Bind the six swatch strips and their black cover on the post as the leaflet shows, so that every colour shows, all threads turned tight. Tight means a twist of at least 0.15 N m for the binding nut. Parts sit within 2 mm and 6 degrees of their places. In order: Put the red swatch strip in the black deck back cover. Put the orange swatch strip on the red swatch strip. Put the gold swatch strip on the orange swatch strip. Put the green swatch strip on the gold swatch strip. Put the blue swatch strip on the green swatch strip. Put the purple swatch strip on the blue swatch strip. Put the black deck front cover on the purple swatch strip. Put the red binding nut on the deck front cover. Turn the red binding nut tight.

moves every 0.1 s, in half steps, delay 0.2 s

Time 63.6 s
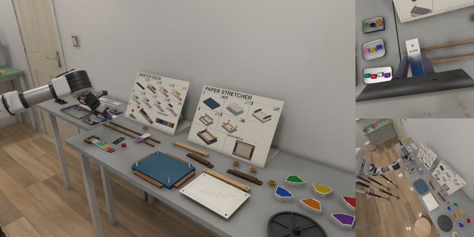C524 R395655613535582546580500440033e399572507

R493482458500460502500
R495486458500460500500
R493492456500460500500e510494433
R493496454500458502500e512512431
R493498454500458502500e510512431
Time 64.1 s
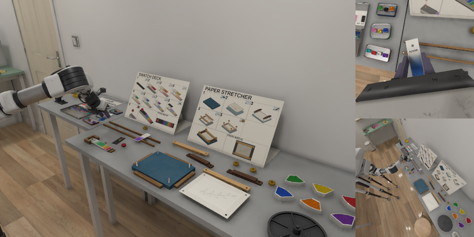C524 R394650601515582556597500475033e402566489

R495498454500458500500
R493498454500460500500
R493500454500460500500
R493500454500458502500
R495502454500458500500
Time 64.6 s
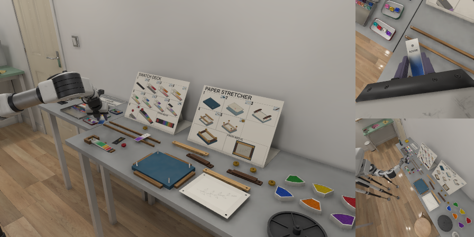C524 R392650589494582557600500510033e404569474

R495502454500458500500
R493506454500458500500
R493508452500458500500
R493512454500458500500
R493514454500460500500
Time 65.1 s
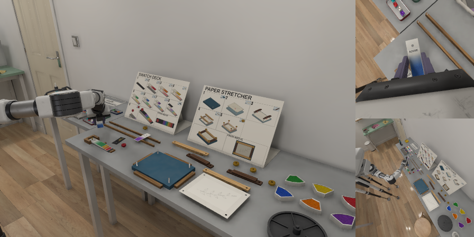C524 R391651579476582552591500541033e405582460

R495518456500460500500
R495522456498460500500
R495532454498464500500
R495540454500470500500
R496540464500482500500
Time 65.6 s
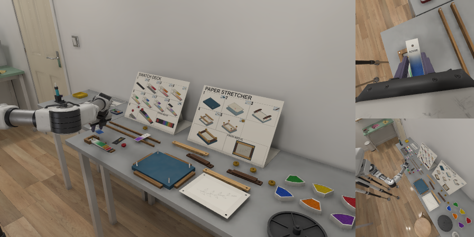C524 R390656567460582541572501569033e404592455

R499530478
R499518490
hold
hold
hold
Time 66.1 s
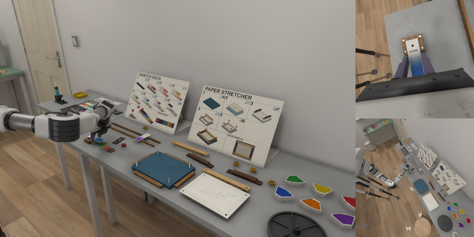C524 R389663562457582537566501575033e403596452

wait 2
R500502500
R498504500
R498506500500500498500
R498506500
R500508500
R500510500
R500512500
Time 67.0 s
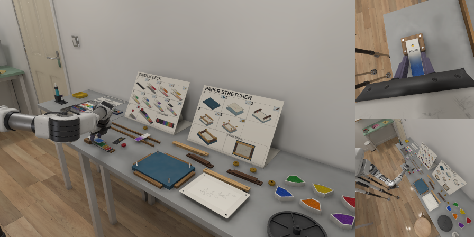C524 R389664562458583537566500575033e403597452

R500510500
R500508500
R502506500
hold
R500500500
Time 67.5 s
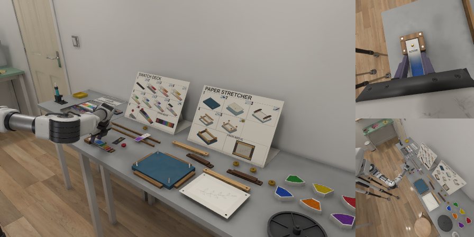C524 R389666562458583537566500575033e403598453

hold
hold
hold
hold
R500500500500500500513
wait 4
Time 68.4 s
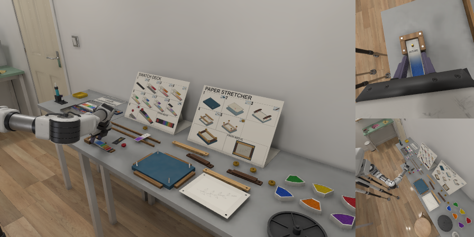C524 R389666562458583537566500575046e403598453

hold
R502488500500500500506
R504474502
R512454503500508500500
R522442503500516500500
R532446504500528500500
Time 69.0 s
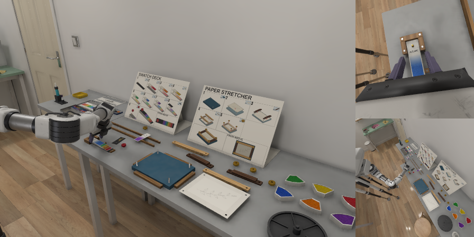C524 R390663562458583537566500575052e403595452

R536460506500536502500
R541474508500540502500
R545482507500542500500
R546488505500542500500
R544490505500542500500
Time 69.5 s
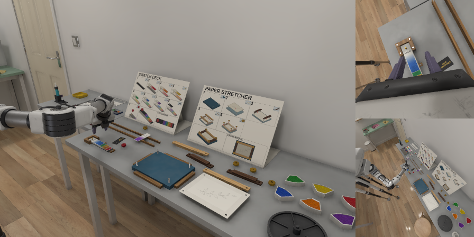C524 R399652563471583548586501550052e402587447

R547494507500542500500
R547496507500540498500
R548498505500540500500
R548498505502542500500
R548500505500542500500
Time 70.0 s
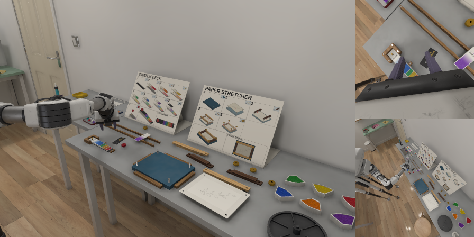C524 R411650565490583556599501517052e400579447

R546500505500542498500
R548502505500542498500
R548502505500542500500
R548502505500540500500e501482520
R546502505500540500500e505500518
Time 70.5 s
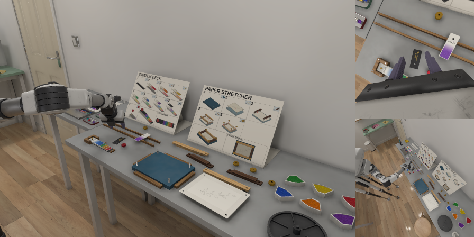C524 R423651566511582556598500480052e400567452

R546506503500542500500e507506522
R548506503500542500500
R548508503500542498500
R548512505500542498500
R555520507500536500500
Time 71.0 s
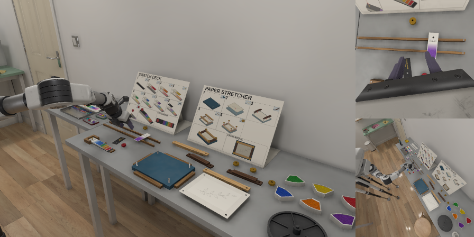C524 R434651567528582550587500450052e401568458

R556528507500528500500
R548528503500516500500
R530524502
R516512501
hold
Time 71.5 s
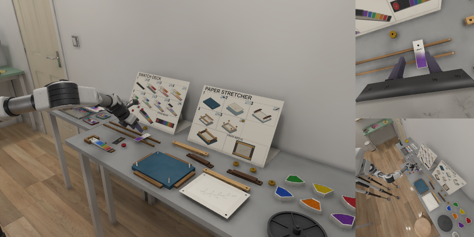C524 R447657568539582542572500431052e404574464

R500500500
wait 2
R502504500
R502510498
R504518496
R506524496
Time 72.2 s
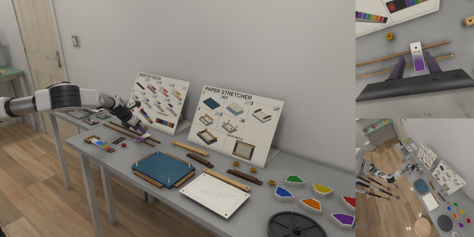C524 R448659568539582542572500431052e404575464

R506530498e502512504
R502530500
R500522500
R500516498
hold
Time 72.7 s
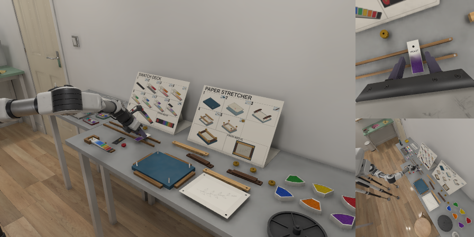C524 R449665568539582542572500431052e405578465

hold
hold
R500500500500502500460
R500500500500502500460
R500500500500500500460
R500500500500500500460
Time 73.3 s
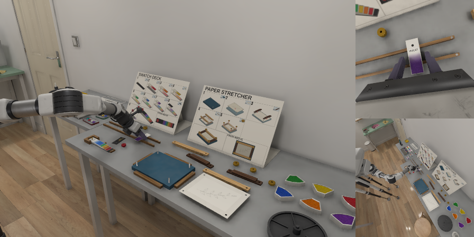C524 R449666568540582541572500430051e405579465

R500500500500500500490
R500500500500500500490
R500500500500500500490
R500500500
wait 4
R498488500
R496472500500498500500
R488450499500494500500
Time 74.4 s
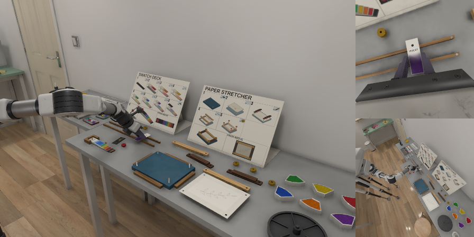C524 R449666568540582541572500430033e405579465

R476438497500486500500
R464442498500476500500
R458460497500466500500
R454474497500460500500
R454484497500458502500
